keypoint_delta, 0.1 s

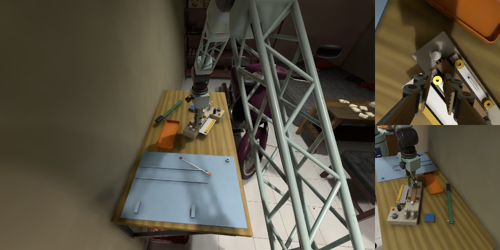R 68 665 748, 0 100 0, -27 0 96, 26. Camera 760, 0 68 74, 100 0 0

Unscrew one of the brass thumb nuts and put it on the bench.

R500500500484500503516500497
